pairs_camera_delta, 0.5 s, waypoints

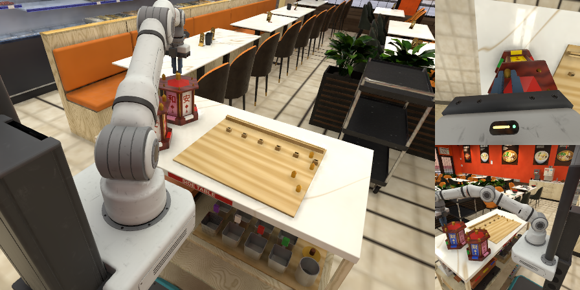R -185 -339 1209, -6 81 58, 95 23 -23, 15. Base. Camera 1528, 6 -81 -58

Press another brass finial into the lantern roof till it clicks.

position x=-1 y=+2 z=+1 rotation rx=+0.0 ry=+0.1 rz=-0.2 grip=+11 | base forward=+0 left=+0 turn_left=+0.0
